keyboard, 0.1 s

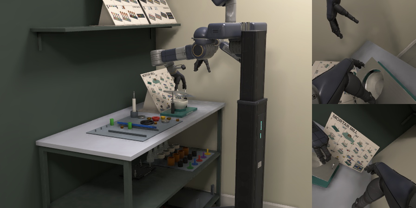R 326 369 2992, 0 100 0, -79 0 62, 96, tips 15 -12 123, 21 106 124, 4 106 125, -13 107 122, -28 104 102. L 158 476 2840, 1 100 5, -59 5 -81, 96, tips 14 7 125, 24 -105 125, 6 -106 126, -10 -40 66, -22 -40 59. Base. Camera 644, 0 20 98, 100 1 0

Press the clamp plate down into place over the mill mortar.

L> a1
